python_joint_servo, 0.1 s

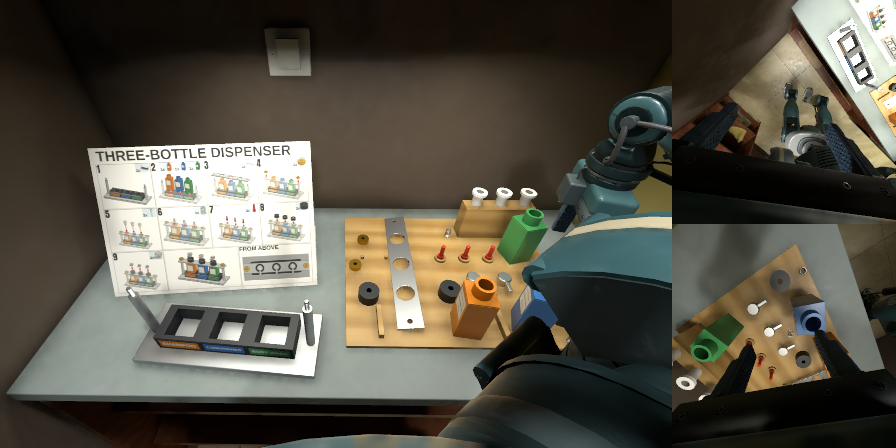R joints 87 125 -87 115 -88 90 -46, 181 -567 190, 0 0 -100, -59 81 0, 74. L joints -11 140 49 90 -36 111 -141, 331 253 542, 0 0 -100, 0 -100 0, 110. Torso joints 464. Base. Head -35 41. Camera 98 -48 550, 61 -43 -66, -58 -82 0
right.servo_j([1.520, 2.177, -1.519, 2.002, -1.543, 1.570, -0.806])
right.gripper.move(0.074)
left.servo_j([-0.187, 2.446, 0.859, 1.578, -0.630, 1.929, -2.465])
left.gripper.move(0.110)
torso.move(0.464)
base.move(0.000, 0.000, 0.000)
head.move(-0.614, 0.721)

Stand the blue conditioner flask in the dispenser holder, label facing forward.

right.servo_j([1.513, 2.182, -1.528, 1.988, -1.552, 1.559, -0.803])
head.move(-0.611, 0.720)
